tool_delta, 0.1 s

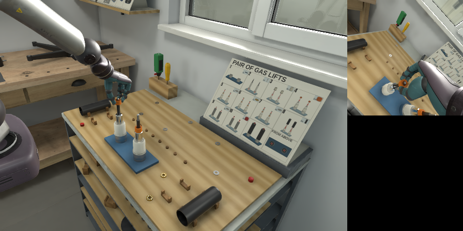R -190 417 784, -1 100 0, 57 0 82, 16, tips 15 29 124, 24 59 126, 6 61 125, -10 43 56, -22 42 51. Base. Camera 629, 2 52 85, 100 -5 0

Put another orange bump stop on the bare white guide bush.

R501500529500500500485t502514496i499492497m500493497r500499500l500500500 B500500500
